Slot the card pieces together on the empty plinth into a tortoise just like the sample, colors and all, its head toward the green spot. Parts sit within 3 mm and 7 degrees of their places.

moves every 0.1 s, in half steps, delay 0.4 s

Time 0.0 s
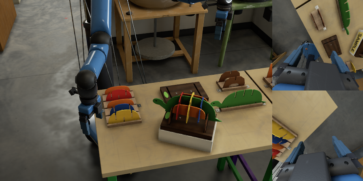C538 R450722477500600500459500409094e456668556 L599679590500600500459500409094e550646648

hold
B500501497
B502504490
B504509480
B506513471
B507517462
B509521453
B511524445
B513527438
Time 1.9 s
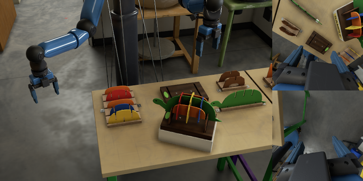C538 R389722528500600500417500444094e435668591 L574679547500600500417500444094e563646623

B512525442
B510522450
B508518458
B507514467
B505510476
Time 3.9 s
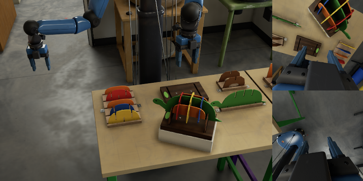C538 R375718577500600498400500496057e438670625 L554687535500599488408495460063e568658611

R609504439494546501500 L589558567496452509500
R607504439494548501500 L591558570500450510500
R607502437496548501500 L590558572504450511500
R609502437496546501500 L590558572508452512500
R609502439495546503500 L590560572512452510500
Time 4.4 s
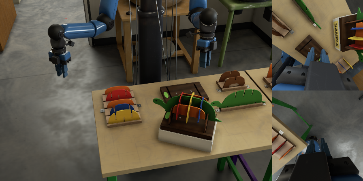C538 R406718561496600494408499539022e455676626 L579703554500597476438481424023e579676639

R609504439495546503500 L590560574515450507500
R609506439495546503500 L588558573519450506500
R609516439495548503500 L579552568522456504500
R607528440495546503500 L569544558520462502500
R595542447498540502500 L547530541516474501500
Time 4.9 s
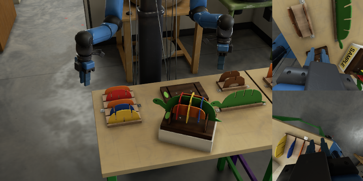C538 R437719544490599493435499576022e465677623 L604719574500598483482483403023e584681658

R581550456498536502500 L528516524510484500500
R556542470498526502500 L514506511
R532528482498514500500
R514514492498506500500
hold
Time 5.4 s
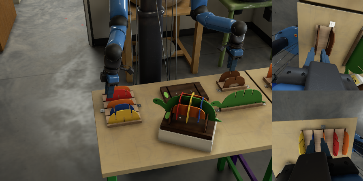C538 R465727528484599496471499596022e474673612 L622731590499600499517499401023e585681661

hold
L500500500
L500502500
L500514500
L500526500
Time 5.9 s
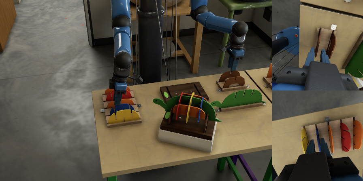C538 R472732525483598497481500598022e477671607 L623731590500600500519500402023e586681661

L498534502
L498534502500498500488
L500526502
R500500500 L500514500500500500478
hold
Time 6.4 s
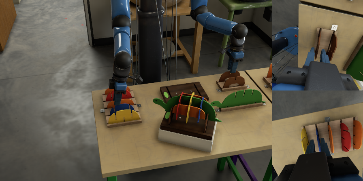C538 R472732525483598496481500598022e477671607 L623736590500600500519500402023e586681661

L500500500
hold
hold
L500490500
L500476500
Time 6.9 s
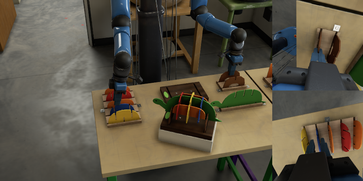C538 R472732525483598496481500598022e477671607 L623740590500600500519500402003e586681661

L496458499500502500500
L487444495500508500500
L466444488500518500500
L443454479502530500500
L418476471502544502500
L397494463499554504500
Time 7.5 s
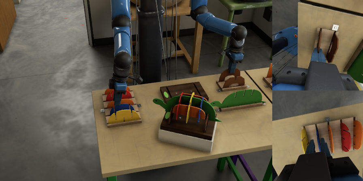C538 R472732525483598496481500598022e477671607 L623735590500600500519500402003e585681661

L387504461499560504500
L383510460501562504500
L383512460501562504500
L384510458499562504500
L384510458500562502500
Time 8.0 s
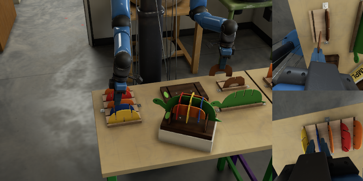C538 R472732525483598496481500598022e477671607 L605726583499600500485500401003e584681659

L382508458502562502500
L382508458502562502500
L386510458502562502500
L397508465502554502500
L414506470501546504500
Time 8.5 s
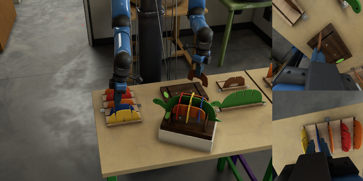C538 R472732525483598496481500598022e477671607 L572729572499600502432501427003e579679650

L441504479500532502500
L466502488500520502500
L485502495
L496500497
hold
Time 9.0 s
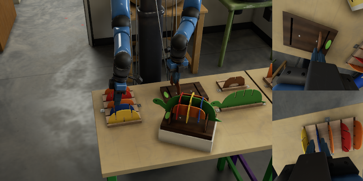C538 R472732525483598496481500598022e477671607 L543731561499600505404501472003e569673634

hold
L500510500
L500518500
L500518500
L500516498
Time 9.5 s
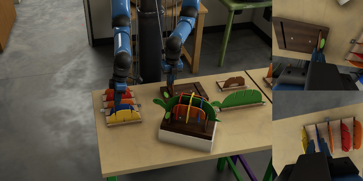C538 R472732525483598496481500598022e477671607 L538731560499600505402500481003e566672632

L501510496498500500500
L501504496496500499500
L500504500494500499500
L502506502492500499500
L502510502494500499500
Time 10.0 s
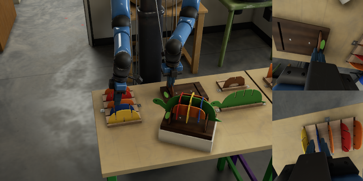C538 R472732525483598496481500598022e477671607 L538735559499600506402500481003e566672631

L500512502496500497500
L500512502
L500510502500500500500
hold
hold
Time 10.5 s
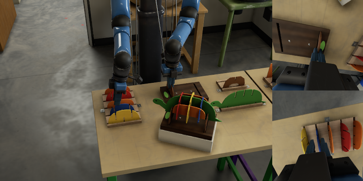C538 R472732525483598496481500598022e477671607 L538737559499600501402499481003e567673634

L500502500500500500519
hold
hold
hold
hold
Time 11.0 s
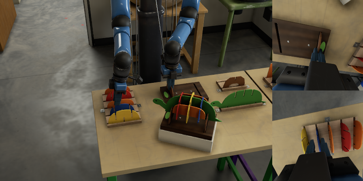C538 R472732525483598496481500598022e477671607 L538739559500600500402500481003e567673634

hold
L500498502
L500488502
L502478502
L504468501
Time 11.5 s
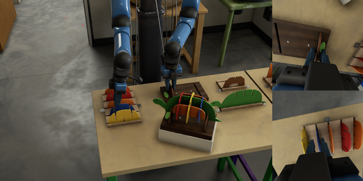C538 R472732525483598496481500598022e477671607 L538739559500600500402500481022e567673634

L508462501500504500500
L526466505500514500500
L551476509500526500500
L581490515500542500500
L602498519500554500500
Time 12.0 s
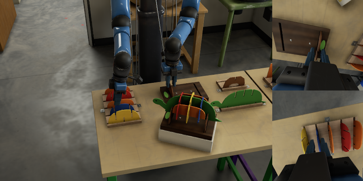C538 R472732525483598496481500598022e477671607 L539734560500600500402500481022e567673635

L616502522500558500500
L622504523500562498500
L624504523500564498500
L622504523500564498500
L622502523500564498500
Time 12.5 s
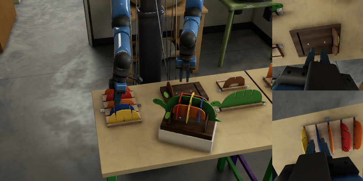C538 R472732525483598496481500598022e477671607 L559730564499600500402499518022e574677641

L624504525500564498500
L624504523500564498500
L622502523500562498500
L610502520500556498500
L591502515500548498500
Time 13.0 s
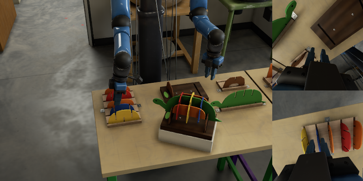C538 R472732525483598496481500598022e477671607 L593731570499600500430500571022e582679649

L565500510500534498500
L540500505500520498500
L518500503500510500500
hold
hold
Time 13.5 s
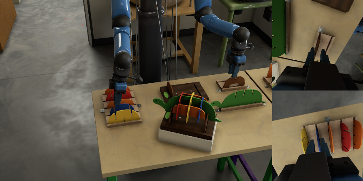C538 R472732525483598496481500598022e477671607 L622731576500600500475500597022e590679649

hold
hold
hold
L500514500
L500528500
L500534500
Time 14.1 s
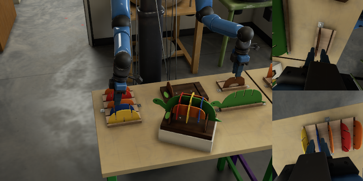C538 R472732525483598496481500598022e477671607 L626731577500600500481500598022e591678648

L500534500498500498488
L500526502
L500514502500500500478
L500506500
hold
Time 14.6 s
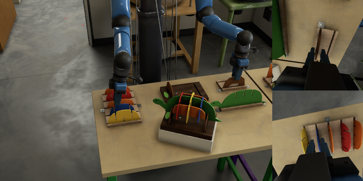C538 R472732525483598496481500598022e477671607 L626738576500600500481500598022e591678648

hold
L500498500
L500490500
L498476502
L496456501500496500500
L492444499500492500500
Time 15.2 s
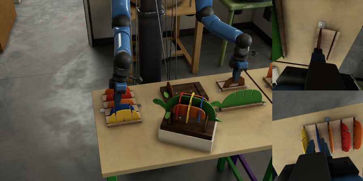C538 R472732525483598496481500598022e477671607 L626740577500600500481500598003e591678649

L476446496500480500500
L461456493502464500500
L443478489502448498500
L429496487500436498500
L421506485500430498500
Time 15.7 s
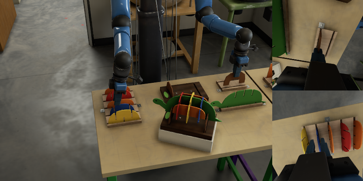C538 R472732525483598496481500598022e477671607 L625732576500600500478501598003e591679649

L419510485502428500500
L419512485502426500500
L419510485502426500500
L419510485502426500500
L421510485502428500500
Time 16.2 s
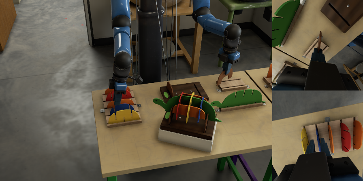C538 R472732525483598496481500598022e477671607 L608727573502600501433501574003e586679649

L429510487502436500500
L439508489500446500500
L457504492500462500500
L476502496500476502500
L490502498500488502500
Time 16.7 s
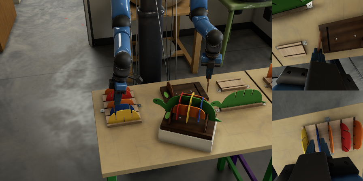C538 R472732525483598496481500598022e477671607 L586730569501600505401500513003e582678646

hold
hold
L502508502
L502518502
L500520500
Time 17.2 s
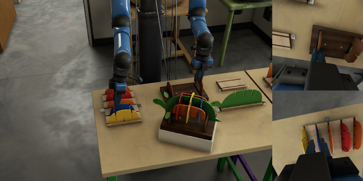C538 R472732525483598496481500598022e477671607 L576731567499600505402500481003e579678643

L500516500
L500508498
L501506496498500500500
L500504498494500499500
L500504502492500499500
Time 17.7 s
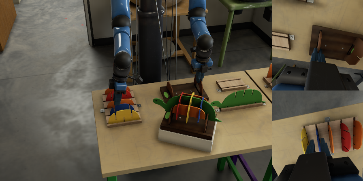C538 R472732525483598496481500598022e477671607 L576735567499600505402500481003e579678644

L500508502494500499500
L500512502496500499500
L500512502
L500510502
hold
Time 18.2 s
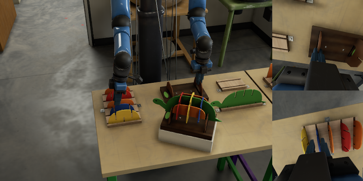C538 R472732525483598496481500598022e477671607 L576737567500600502402500481003e579678645

hold
L500502500500500500519
hold
hold
hold
hold
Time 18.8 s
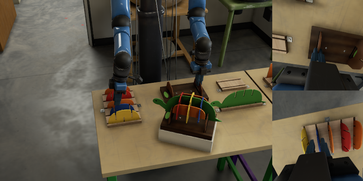C538 R472732525483598496481500598022e477671607 L576739567500600500402500481003e579679647

hold
L500498502
L500488502
L502476500
L504456499500498500500
L507440495502492500500
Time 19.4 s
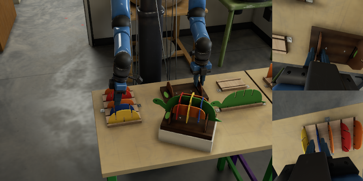C538 R472732525483598496481500598022e477671607 L576739567500600500402500481022e579679647

L521438488504480501500
L539448479506466501500
L558468470508450503500
L572486461509436506500
L579496456511430506500
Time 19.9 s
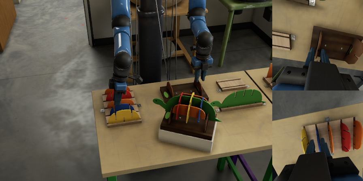C538 R472732525483598496481500598022e477671607 L577730567500600500402500478022e579678646

L580500454509428508500
L580502454506426509500
L580500454506426509500
L580500454504426511500
L578500453502428511500
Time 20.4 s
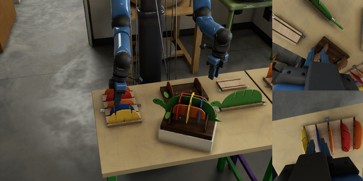C538 R472732525483598496481500598022e477671607 L593722558494600507425500434022e586673632

L571500456500436510500
L560500462499446508500
L541500475497462504500
L525498484498478502500
L511498494500490502500
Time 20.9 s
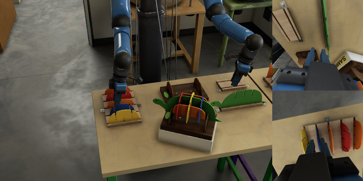C538 R472732525483598496481500598022e477671607 L615723545479598503487500401022e600662618

L502498498
hold
hold
hold
hold
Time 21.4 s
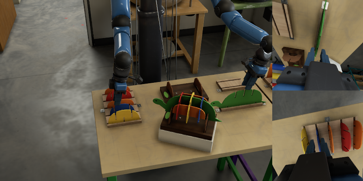C538 R472732525483598496481500598022e477671607 L626723538474597495519500402022e607656613

L500512500
L500526500
L500534500
L500534500500500498488
L500526500
L500516502500500500478
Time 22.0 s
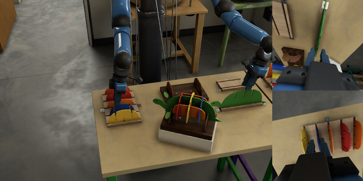C538 R472732525483598496481500598022e477671607 L626724538474597495519500402022e607656613

hold
hold
hold
L500500500
L500490500
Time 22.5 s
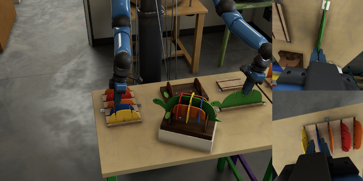C538 R472732525483598496481500598022e477671607 L626732538475597495519500402004e608654611

L500478500
L496458501
L489442504
L469438513
L447442521
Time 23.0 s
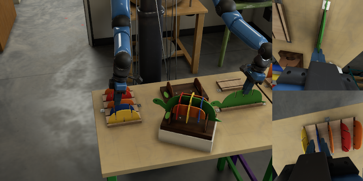C538 R472732525483598496481500598022e477671607 L626731538475597495519500402003e608654611

L421458530
L402472537
L391482541
L386484542
L384486544
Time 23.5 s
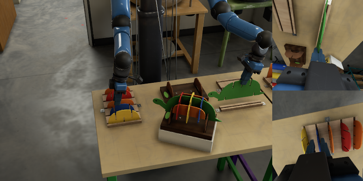C538 R472732525483598496481500598022e477671607 L619717541475597495519500402003e603661617

L384486544
L386488542
L389490540
L402492537
L419496532
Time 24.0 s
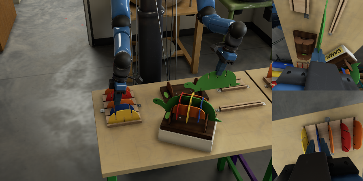C538 R472732525483598496481500598022e477671607 L590711551475597495519500402003e589672631

L443502522
L465504512
L485502505
hold
hold
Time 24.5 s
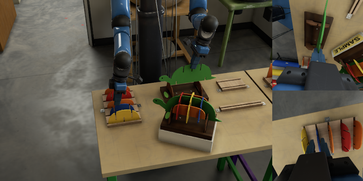C538 R472732525483598496481500598022e477671607 L562709562475597495519500402003e579677640

L500506500
L500512500
L500516502
R500502500 L500520502
R500512500 L500524500
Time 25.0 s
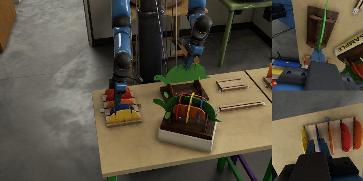C538 R472732525483598496481500598022e477671607 L558709563475597495519500402003e578677642

R500524500 L500524500
R500532500 L500526500
R500534500 L500528500
R500526500 L500524502
R500514502 L500520502
